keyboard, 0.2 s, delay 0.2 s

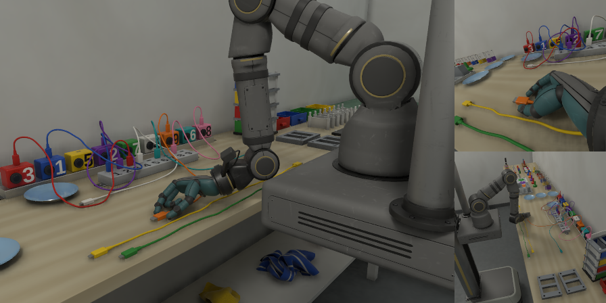R -120 317 715, -55 50 -67, -77 0 64, 12, tips 14 22 104, 13 57 105, 5 36 62. Base. Camera 326, 0 26 96, 100 0 0

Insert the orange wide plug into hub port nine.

> a1 x7 thumb 0 5 0 index 1 -4 0
